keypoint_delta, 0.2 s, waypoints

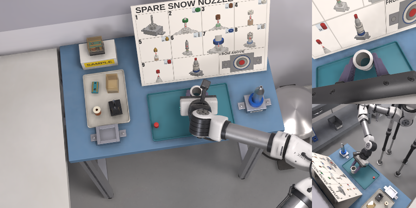R 67 1556 618, -2 72 69, 100 0 2, 41. Camera 2465, -4 94 35, 100 4 0

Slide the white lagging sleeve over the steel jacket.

R499468499510500501499500498
